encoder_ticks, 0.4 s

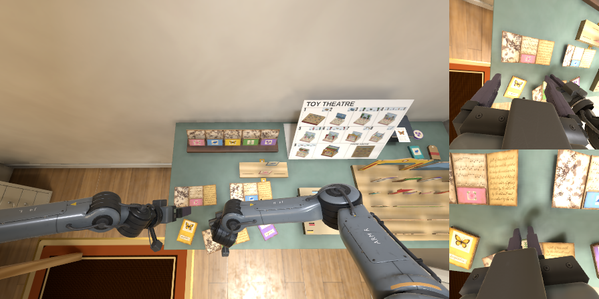R joints 43 13 -107 96 -50 -61 140, 244 15 16, 24 7 -97, 28 -96 0, 16. L joints 63 63 -116 130 -28 -36 132, 267 180 136, 18 -30 -94, 0 -95 31, 94. Torso joints 743. Base. Head 0 69. Camera 216 0 890, 36 0 -93, 0 -100 0
2534,2200,831,3138,1476,1358,3645,16,2765,2762,723,3528,1725,1636,3551,94,743,0,0,2048,2047,2830

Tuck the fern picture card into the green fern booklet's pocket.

2509,2193,911,3115,1354,1403,3678,56,2765,2763,723,3528,1725,1636,3551,94,743,0,0,2048,2046,2830
